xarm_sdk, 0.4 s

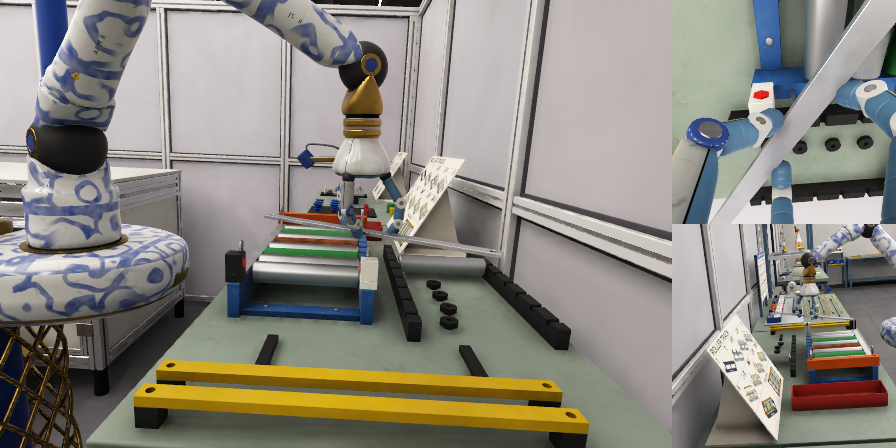R 554 -13 152, 4 5 -100, 53 84 6, 55, tips 0 -9 145, 43 23 147, -43 22 147. Base. Camera 535 -666 286, -3 98 -19, 100 4 4
arm.set_servo_cartesian([553.8, -12.5, 152.4, 176.3, 0.4, 147.6])
arm.set_gripper_position(330)
arm.move_thumb(0.0, -8.8, 145.4)
arm.move_index(43.3, 23.3, 147.0)
arm.move_middle(-43.3, 22.4, 146.9)
base.move(0.0, 0.0, 0.0)

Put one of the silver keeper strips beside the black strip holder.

arm.set_servo_cartesian([550.7, -96.4, 152.9, 176.9, 0.3, 169.3])
arm.set_gripper_position(242)
arm.move_thumb(0.0, -2.4, 142.9)
arm.move_index(40.1, 17.6, 146.5)
arm.move_middle(-39.7, 16.3, 146.3)
